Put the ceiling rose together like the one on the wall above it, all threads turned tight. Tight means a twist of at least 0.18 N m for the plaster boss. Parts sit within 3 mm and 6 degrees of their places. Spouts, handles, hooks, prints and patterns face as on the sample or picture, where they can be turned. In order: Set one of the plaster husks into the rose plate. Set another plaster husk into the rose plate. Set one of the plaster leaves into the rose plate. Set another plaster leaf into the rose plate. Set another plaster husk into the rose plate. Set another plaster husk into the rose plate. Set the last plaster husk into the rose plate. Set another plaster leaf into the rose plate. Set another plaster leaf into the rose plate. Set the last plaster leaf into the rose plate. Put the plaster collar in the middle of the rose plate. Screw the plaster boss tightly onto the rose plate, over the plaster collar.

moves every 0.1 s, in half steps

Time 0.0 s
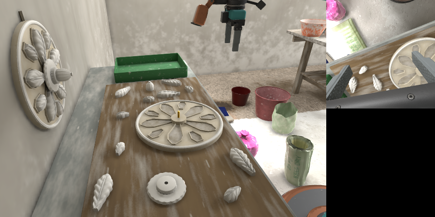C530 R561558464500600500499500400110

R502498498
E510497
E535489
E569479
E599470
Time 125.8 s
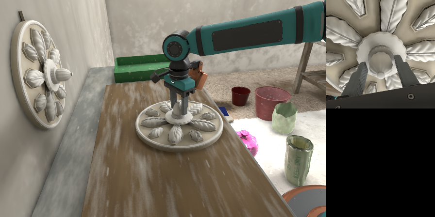C530 R510604424500600500435500576050

R503498499502348501500
R501496499500348500500
R502498499500348500500
R500498500500348500500
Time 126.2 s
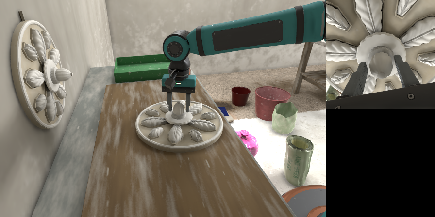C530 R510604424500600500400500505050

R502498500500348500500
R502496500500348500500
R500496498500348500500
R501496498500346500500
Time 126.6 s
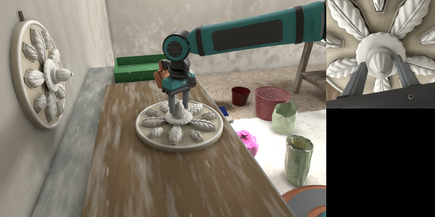C530 R510604425500600500427500431050

R500498497500346500500
R502498499500346500500
R501498497500348500500
R501498497500348500500
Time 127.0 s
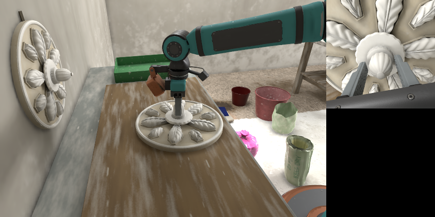C530 R510604424500600500490500400050

R502496498500348500500
R502496498500348500500
R503496499500348500500
R502498497500348500500
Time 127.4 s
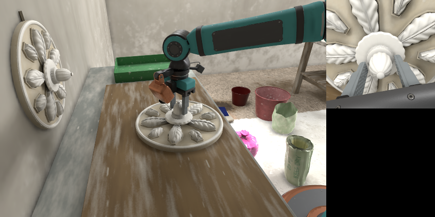C530 R510604424500600501573501431050

R503498497500348500500
R503498498500348500500
R504498498499348498500
R502498499499348498500
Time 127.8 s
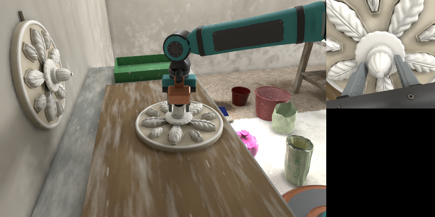C530 R510604424500600500600500505050

R502498498500350498500
R502498498500366500500
R503496499500388500500
R503496499502424501500
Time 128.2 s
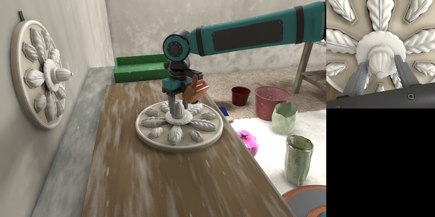C530 R510604424500600500573500568050

hold
R501498499
R503498497500496500460
R502498499500500500460
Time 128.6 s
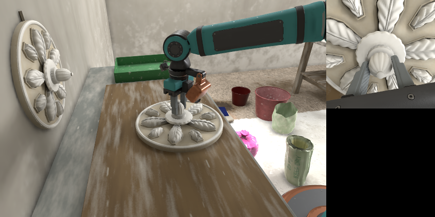C530 R510604424500600500564500577037

R502498499500500500460
hold
R502498499500504500500
R502498499500528500500
R502498499500556500500
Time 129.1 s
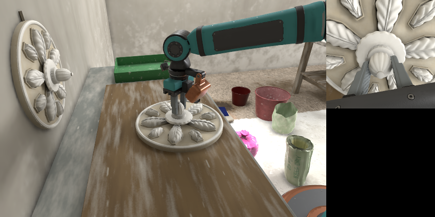C530 R510604424500600500569500573037

R501498499500594500500
R501498499500622500500
R501498498500640500500
R501498498500648500500
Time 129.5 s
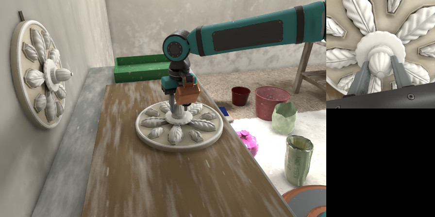C530 R510604424500600501598500519037

R502498499500652500500
R502498500500652502500
R502498500500652502500
R502498499501652502500
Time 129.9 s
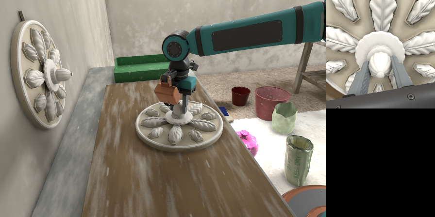C530 R510604424500600500582500442037

R503498501501652502500
R503498500501652502500
R503498500500652503500
R504498500501652503500
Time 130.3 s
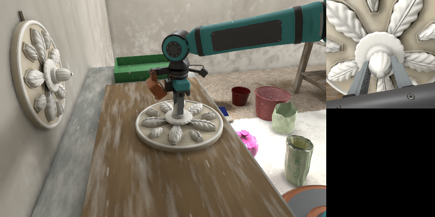C530 R510604424500600500515500401037

R504498499501654502500
R504498500500654500500
R504498499500654500500
R504498499500652500500
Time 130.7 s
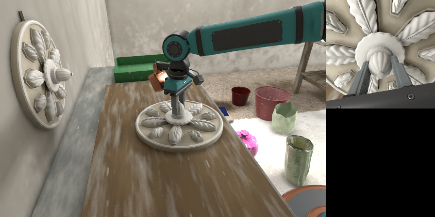C530 R510604425500600500438500422037

R504498500500652500500
R504498499500652500500
R504498498500652500500
R505498498500652500500
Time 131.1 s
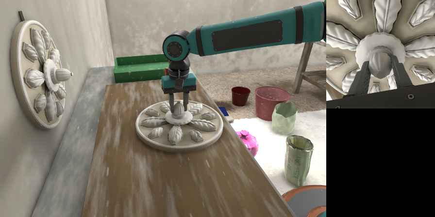C530 R510604425500600500402500481037

R505498497500652500500
R504498496500652500500
R503498497500652500500
R503498497500652500500
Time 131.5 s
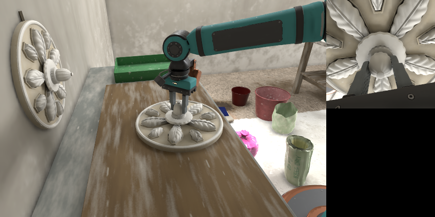C530 R510604425500600500425500566037

R503498498500652500500
R503498497500650500500
R502498497500636500500
R503498497500614500500
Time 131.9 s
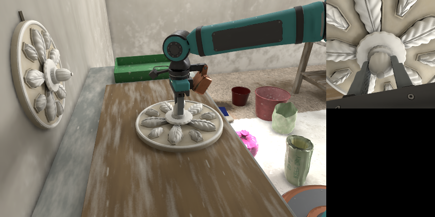C530 R510604424500600500492500600037

R503498496500576500500
hold
hold
hold
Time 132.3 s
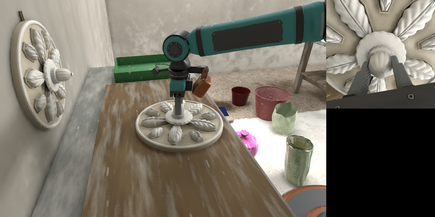C530 R510604424500600500517500599037

hold
hold
R502498498500500500513
hold
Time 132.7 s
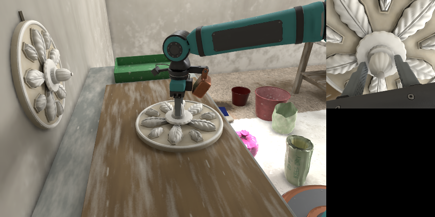C530 R510604424500600500517500598050

hold
hold
R502498500500494502500
R502498500500474502500
R502498500500446500500
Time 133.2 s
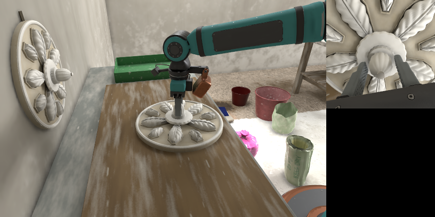C530 R510604424500600500511500599050

R502496500500412500500
R502496498502384500500
R502496498502368500500
R502498498502360500500
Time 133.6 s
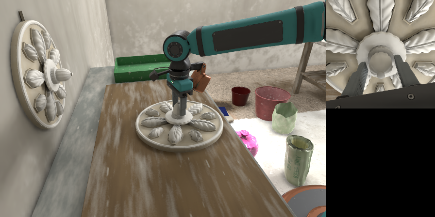C530 R510604424500600500454500589050

R503498499500358500500
R503498499500356500500
R503498500500356500500
R502496499500356500500
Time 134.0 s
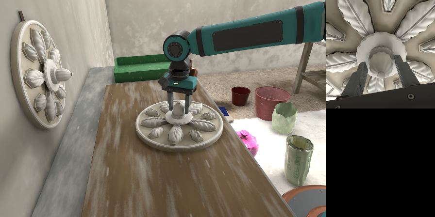C530 R510604424500600500409500542050

R500498500500356500500
R500498500500356500500
R500498500500356500500
R502496498500356500500
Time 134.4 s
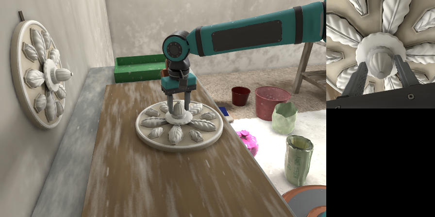C530 R510604425500600500409500458050

R501496498502356501500
R501496498502358501500
R501498498500374500500
R502498499500394500500
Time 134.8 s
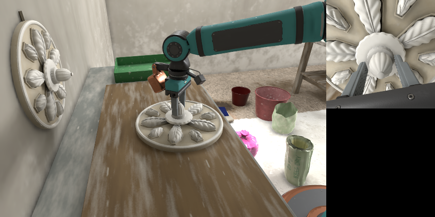C530 R510604425500600501460501408050

R501498497500430500500
hold
R501496498500484500500
R502498500500496500460
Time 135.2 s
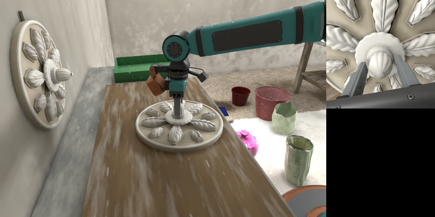C530 R510604424500600501483501401048

R502498500500498500460
R502498500500500500462
hold
R502498500500504500500
R502498500500524500500
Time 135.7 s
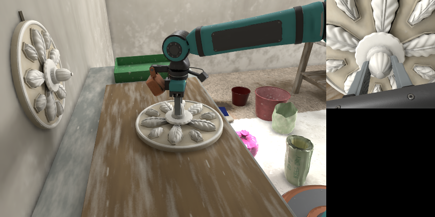C530 R510604424500600500483501402037

R502498500500550500500
R504498499500584500500
R504498499500608500500
R504498499501626502500
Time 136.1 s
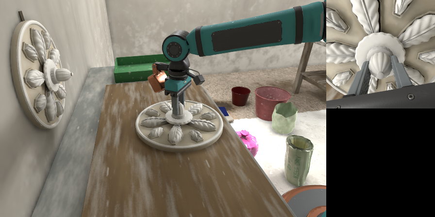C530 R510604424500600500443501418037

R503498498501632502500
R504498499501634502500
R504498498500636500500
R504498498499636502500
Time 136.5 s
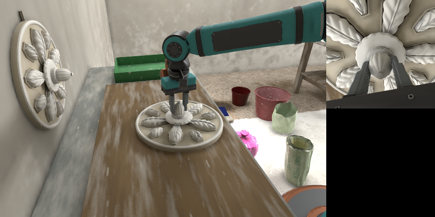C530 R510604425500600500403500475037

R505498498499636502500
R504498499500636502500
R504498498500636502500
R504498497500636502500
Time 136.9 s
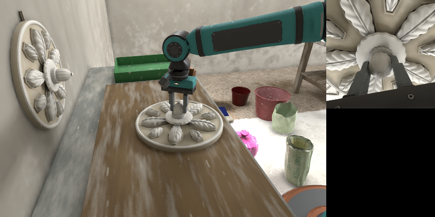C530 R510604425500600500407500537037

R503498497501632502500
R503498498501618502500
R503498497501600501500
R502498497502568501500
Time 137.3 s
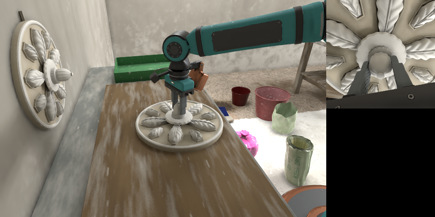C530 R510604424500600500453500588037

hold
hold
hold
hold
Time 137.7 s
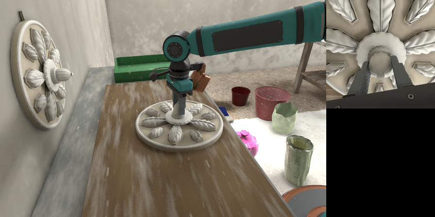C530 R510604424500600501462499592037

hold
R503498497500504500523
hold
hold
hold
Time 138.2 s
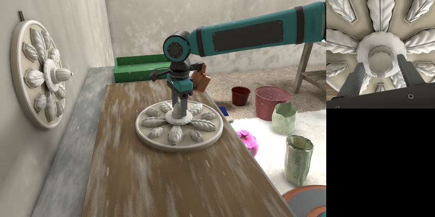C530 R510605424500600501463499593060

hold
hold
R503488499
R503474499
R503454499
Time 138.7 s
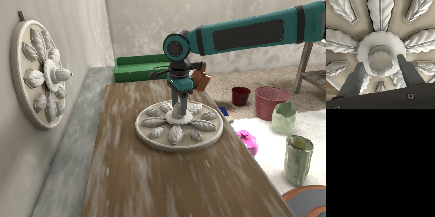C530 R510603424500600501463500593060

R501434498500500500540
R501420498
R501414498
R503420499
